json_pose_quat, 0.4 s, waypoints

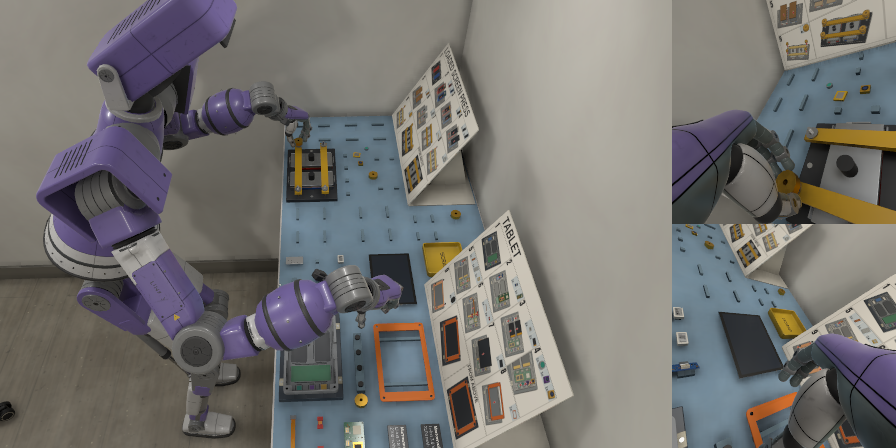R 533 -234 101, 0 0 -100, 73 68 0, 72, tips 15 3 125, 24 88 126, 6 91 126, -10 40 66. L 347 408 61, -1 1 -100, -70 -72 0, 25, tips 15 -28 124, 24 -67 125, 5 -68 125, -11 -42 56. Base. Camera 429 -907 1112, 2 68 -74, 100 -2 0
{"right": {"position": [0.533, -0.234, 0.101], "rotation": [0.002, 0.400, 0.917, 0.000], "gripper": 0.072, "thumb": [0.015, 0.003, 0.125], "index": [0.024, 0.088, 0.126], "middle": [0.006, 0.091, 0.126], "ring": [-0.010, 0.040, 0.066]}, "left": {"position": [0.347, 0.408, 0.061], "rotation": [0.001, -0.927, 0.375, 0.005], "gripper": 0.025, "thumb": [0.015, -0.028, 0.124], "index": [0.024, -0.067, 0.125], "middle": [0.005, -0.068, 0.125], "ring": [-0.011, -0.042, 0.056]}, "base": [0.000, 0.000, 0.000]}

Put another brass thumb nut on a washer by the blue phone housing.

{"right": {"position": [0.504, -0.373, 0.064], "rotation": [0.004, 0.602, 0.799, -0.002], "gripper": 0.043, "thumb": [0.015, 0.018, 0.125], "index": [0.024, 0.074, 0.126], "middle": [0.006, 0.075, 0.126], "ring": [-0.010, 0.040, 0.065]}, "left": {"position": [0.347, 0.408, 0.111], "rotation": [-0.002, -0.927, 0.375, 0.003], "gripper": 0.033, "thumb": [0.015, -0.022, 0.124], "index": [0.024, -0.071, 0.125], "middle": [0.006, -0.071, 0.125], "ring": [-0.011, -0.041, 0.062]}}
